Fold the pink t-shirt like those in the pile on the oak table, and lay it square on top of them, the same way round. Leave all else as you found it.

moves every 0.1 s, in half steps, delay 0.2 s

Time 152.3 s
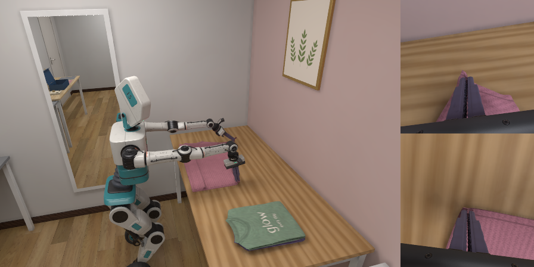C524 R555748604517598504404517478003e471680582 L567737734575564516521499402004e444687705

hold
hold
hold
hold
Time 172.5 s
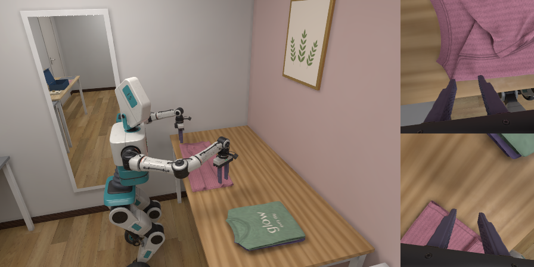C524 R529731581500600500427500432046e469678539 L454739739500600500522500403047e384692758

L486500496 B507500500
L482500497 B508500500
L478500497 B510500500
L477500494 B512500500
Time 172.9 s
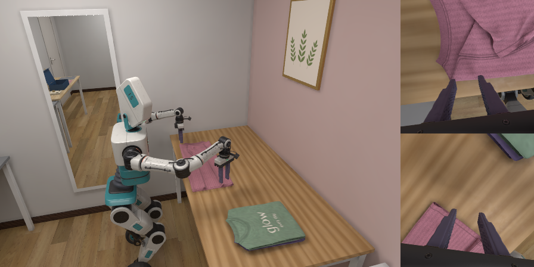C524 R531731581500600500427500432046e471678539 L454739739500600500522500403047e384691760

L475500494 B513500500
L473500494 B514500500
L470500495 B515500500
L471500493 B515500499
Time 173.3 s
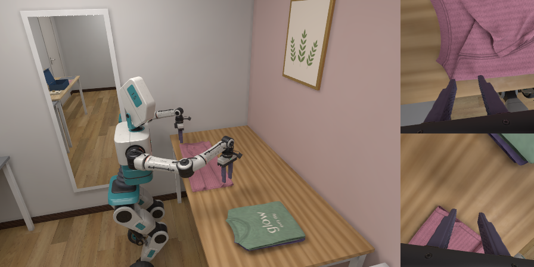C524 R536731583500600500427500432046e477678540 L454739739500600500523500403047e384689762

L469500493 B516500499
L467500493 B516500500
L469500493 B516500500
L468500495 B516500500
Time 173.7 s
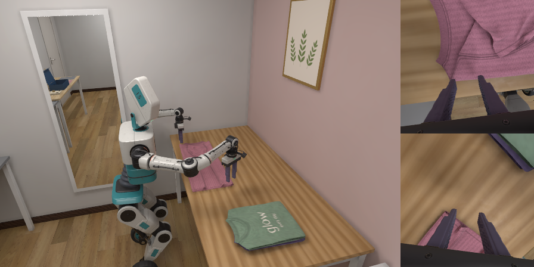C524 R543731584500600500427500432046e484678542 L454739739501600500522500403047e384685764

L469500493 B516500500
L471500493 B515500500
L471500493 B514500500
L473500494 B513500500
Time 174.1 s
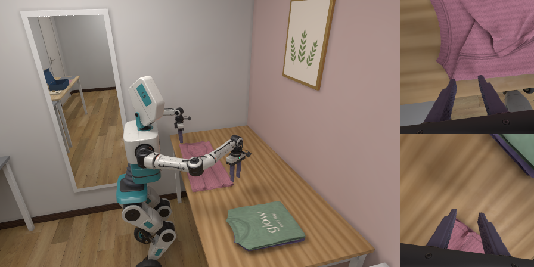C524 R550731585500600500427500432046e490678543 L454739739501600500522500403047e384681765

L476500496 B512500500
L478500497 B511500500
L481500495 B509500500
L485500496 B507500500
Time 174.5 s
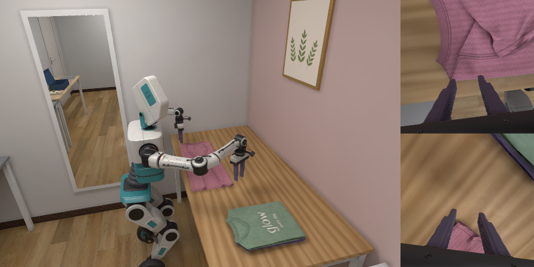C524 R555731586500600500427500432046e496678544 L454739739500600500522500403047e383677765

L488500498 B506500499
L492500499 B504500500
B503500500
hold
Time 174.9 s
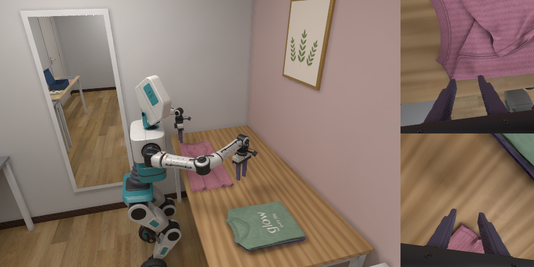C524 R558731587500600500426500432046e498678545 L454739739500600500522500402047e383675765

L502500500
L504500501 B499500502
R501500504 L504500501 B500500503
R501500506 B500500504
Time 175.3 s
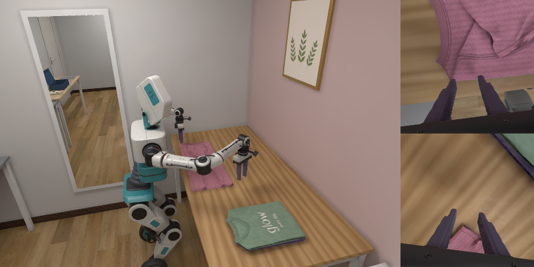C524 R559731587500600500427500432046e498678545 L454740739500600500522500402047e384675765

L504500499 B500500504
R502500502 L507500497500502500500 B500500505
R501500504 L509500497 B500500506
R501500506500498500500 L509500497500502500500 B500500507
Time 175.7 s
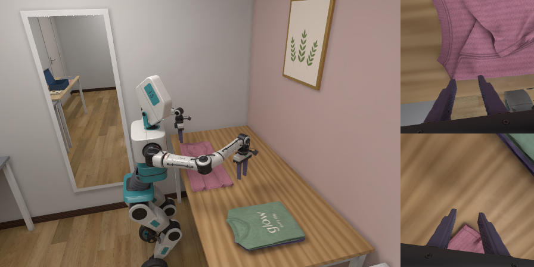C524 R559731590500600500427500431046e500678547 L453740739500600500523500403047e383676766

R501500504 L509500495500502500500 B500500508
R501500504 L511500494500504500500 B500500509
R501500504 L513500494 B500500510
R501500504 L513500494500504500500 B500500511
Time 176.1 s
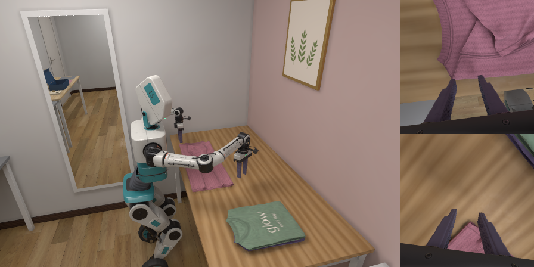C524 R560731595500600500430500429046e502678551 L453740739500600500524500403047e383678766

R501500504 L513500494500504500500 B500500511
R501500504500498500500 L515500492500504500500 B500500512
R499500504 L518500491500504500500 B500500513
R499500506 L520500491500506500500 B500500514
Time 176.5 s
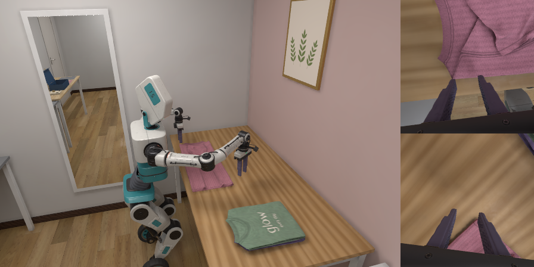C524 R562731601500600500432500427046e505678555 L452740740500600500524500403047e382681766

L520500491500506500500 B500500514
R501500504 L522500489500506500500 B500500515
R501500504 L522500489500506500500 B500500516
R501500504500498500500 L524500490500506500500 B500500517
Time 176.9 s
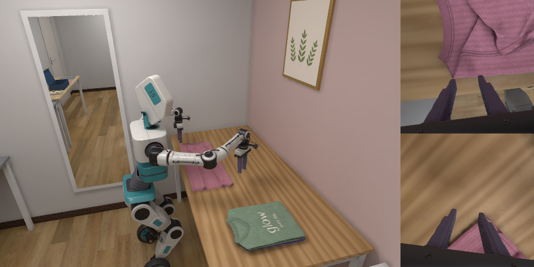C524 R563731609500600500436500423046e508678561 L452740740500600499524500403047e382685766

R501500504 L524500488500506500500 B500500518
L524500488500506500500 B500500518
R499500504 L526500488500506500500 B500500519
L529500486502508500500 B500500519
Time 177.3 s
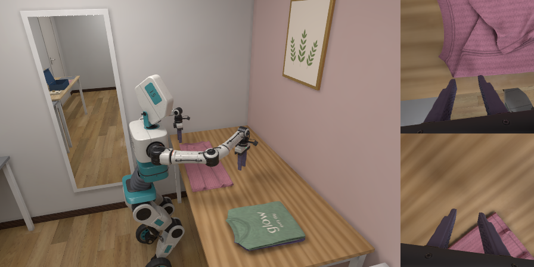C524 R564731618500600500441500420046e512678567 L451739740500600499525500403047e382690765

R499500504 L530500487500508500500 B500500520
L530500487500508500500 B500500520
R499500504502498500500 L530502487500508498500 B500500521
L531500485500508498500 B500500522
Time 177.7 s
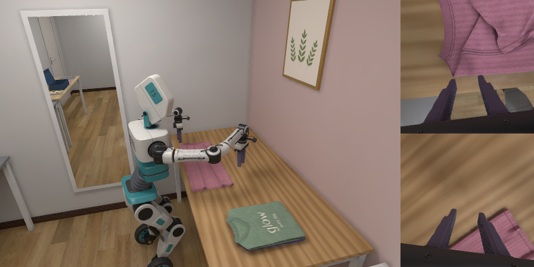C524 R564731629500600500446500416046e515678575 L451739741499600500525500403047e383693764

R500500502 L533500485500508500500 B500500522
R501500504 L535500483500508500500 B500500522
L535500483500508500500 B500500523
R500500502 L533500483500508500500 B500500524
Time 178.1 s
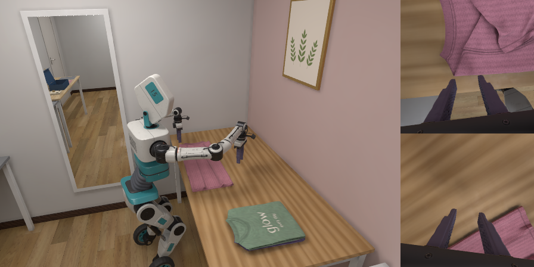C524 R563731640500600500452500412046e519678583 L450740741500600500525500403047e383696762

R500500502 L535500483500510500500 B500500524
L537500484500510500500 B500500523
L537500482500510500500 B500500524
R500500500 L537500482500510498500 B500500524
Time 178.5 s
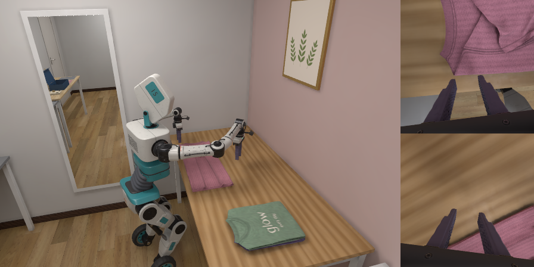C524 R562731652500600500458500409046e521678592 L450739741500600500526500403047e383698760

L537500484500510498500 B500500525
R500500502 L537500482500510500500 B500500525
R500500502 L539500482500510500500 B500500525
L539500482500510500500e539496496 B500500525
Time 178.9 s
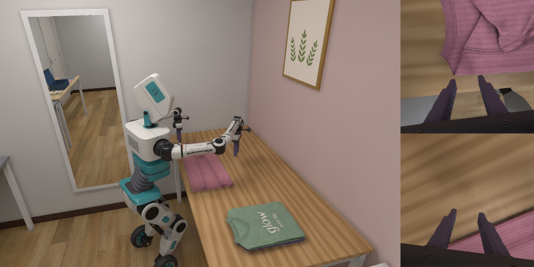C524 R560731665500600500465500406046e524678601 L450739741500600500526500403047e382699758

L539500482500510498500 B500500525
L539500482500510498500 B500500525
L539500482500510500500 B500500525
R500500500500498500500 L539500482500510500500 B500500525
